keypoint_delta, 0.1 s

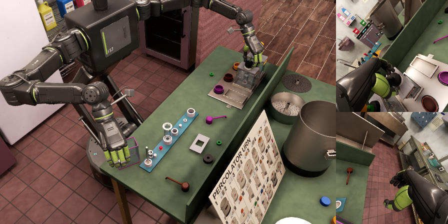R -162 801 567, 0 100 -1, 47 -1 -88, 50, tips 15 14 124, 21 79 125, 4 80 125, -12 80 122, -27 82 109. L 407 906 1197, 0 100 0, -55 0 83, 45, tips 15 -17 124, 24 -77 126, 6 -76 125, -10 -41 63, -22 -40 58. Base. Camera 1066, -1 73 69, 100 1 0

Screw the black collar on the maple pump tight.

R500500500498500504502500496t500501500i500500500m500500500r500501500l500500500 L500499500488501481512501516t500500500i500499500m500500500r500500502l500500500 B500500500
